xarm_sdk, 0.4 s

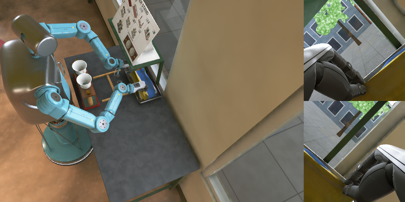R 632 -128 98, 48 0 -88, 88 1 48, 0, tips 16 34 123, 21 46 124, 5 44 124. L 632 59 99, 48 1 -88, -88 0 -48, 0, tips 15 -33 124, 21 -46 124, 7 -45 124. Base. Camera 196 -925 1500, 27 43 -86, 92 -38 10
right.set_servo_cartesian([632.5, -127.7, 98.0, 151.1, 0.2, 90.2])
right.set_gripper_position(0)
right.move_thumb(15.8, 34.1, 123.3)
right.move_index(20.8, 46.5, 124.4)
right.move_middle(4.9, 44.3, 123.9)
left.set_servo_cartesian([631.8, 59.2, 99.1, -151.2, 0.2, -89.6])
left.set_gripper_position(0)
left.move_thumb(15.3, -33.4, 124.1)
left.move_index(20.9, -45.9, 124.1)
left.move_middle(7.1, -44.8, 124.2)
base.move(0.0, 0.0, 0.0)

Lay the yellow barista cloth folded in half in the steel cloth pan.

right.set_servo_cartesian([651.4, -127.2, 85.6, 151.5, -0.1, 90.2])
right.move_thumb(18.7, 59.3, 113.1)
right.move_index(18.5, 28.0, 115.2)
right.move_middle(5.0, 37.0, 119.4)
left.set_servo_cartesian([651.1, 59.1, 85.8, -151.7, 0.0, -89.6])
left.move_thumb(18.3, -62.8, 111.9)
left.move_index(17.8, -28.6, 115.3)
left.move_middle(4.6, -38.0, 119.5)
